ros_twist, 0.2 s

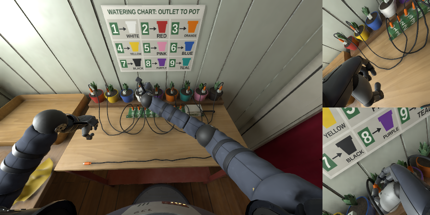R 704 143 154, 56 71 -42, 79 -62 1, 2, tips 18 34 106, 19 57 108, 6 45 62, -10 43 56, -22 42 51. L 387 326 120, -14 5 -99, -99 -8 14, 10, tips 18 -29 106, 18 -65 108, 7 -43 74, -10 -40 66, -21 -39 59. Base. Head 0 48. Camera 129 0 592, 67 0 -74, 0 -100 0

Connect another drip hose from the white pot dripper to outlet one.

right_twist: {linear: {x: 0.007, y: 0.005, z: -0.006}, angular: {x: 0.01, y: -0.01, z: -0.01}}
right_gripper: {position: 0.000}
right_thumb: {thumb_x: 0.000, thumb_y: 0.000, thumb_z: 0.000}
right_index: {index_x: 0.000, index_y: 0.000, index_z: 0.000}
right_middle: {middle_x: 0.000, middle_y: 0.000, middle_z: 0.000}
right_ring: {ring_x: 0.000, ring_y: 0.000, ring_z: 0.000}
right_little: {little_x: 0.000, little_y: 0.000, little_z: 0.000}
left_twist: {linear: {x: -0.146, y: 0.062, z: -0.094}, angular: {x: 0.53, y: 0.29, z: 0.32}}
left_gripper: {position: 0.010}
left_thumb: {thumb_x: 0.000, thumb_y: 0.000, thumb_z: 0.000}
left_index: {index_x: 0.000, index_y: 0.000, index_z: 0.000}
left_middle: {middle_x: 0.000, middle_y: 0.000, middle_z: 0.000}
left_ring: {ring_x: 0.000, ring_y: 0.000, ring_z: 0.000}
left_little: {little_x: 0.000, little_y: 0.000, little_z: 0.000}
cmd_vel: {linear: {x: 0.000, y: 0.000}, angular: {z: 0.00}}
head: {pan: 0.00, tilt: 0.00}
